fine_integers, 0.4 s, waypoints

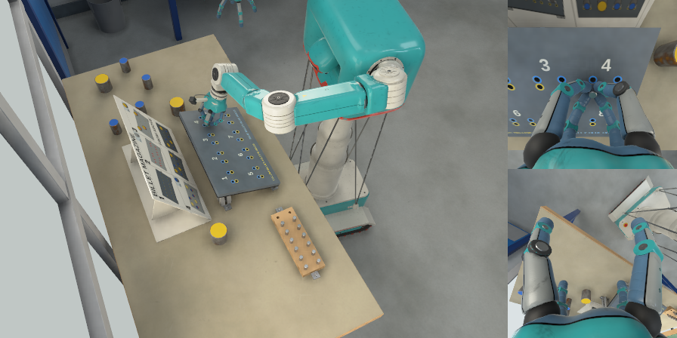R 322 -399 215, 0 0 -100, 0 100 0, 126, tips 0 -73 123, 72 0 123, 0 72 123, -72 0 123. L 529 23 110, 34 6 -94, 77 -58 25, 11, tips 0 12 123, 11 0 123, 0 -13 123, -13 0 123. Base. Camera 625 998 1303, -14 -52 -84, -97 26 0
32198,-39874,21532,2,-31401,-1,12610,0,-7256,12322,7237,0,12328,0,7238,12327,-7237,0,12328,52898,2266,11045,26549,13793,5108,1129,0,1207,12266,1135,0,12288,0,-1262,12266,-1349,0,12285,0,0,0

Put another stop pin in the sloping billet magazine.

32227,-39814,21497,3,-31409,0,12610,0,-7253,12323,7235,0,12329,0,7235,12329,-7235,0,12329,52773,2233,11467,26572,13788,5029,2122,0,1707,12266,1735,0,12288,0,-1762,12266,-1749,0,12284,-1,0,-2
